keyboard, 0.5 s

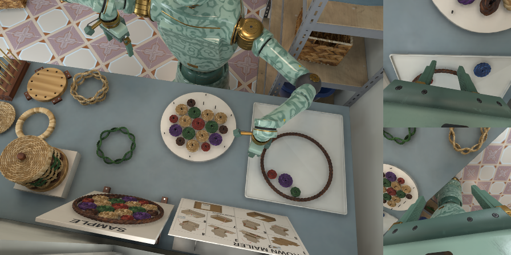R -291 860 730, 0 100 -1, -76 0 66, 110. L 236 1056 369, 0 100 0, 37 0 93, 51. Base. Camera 1140, -1 92 40, 100 1 0

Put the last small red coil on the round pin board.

L> d65 f10 s64 q19
